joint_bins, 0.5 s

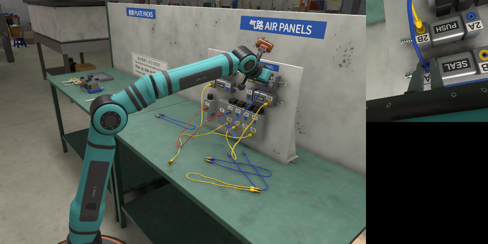R joints -4 11 68 18 50 -22, 910 118 1236, 75 30 -59, -37 93 0, 13. Base. Camera 215 -944 1597, 25 88 -41, 96 -28 0

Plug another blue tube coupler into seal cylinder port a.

129 125 131 129 129 127 1 128 128 128
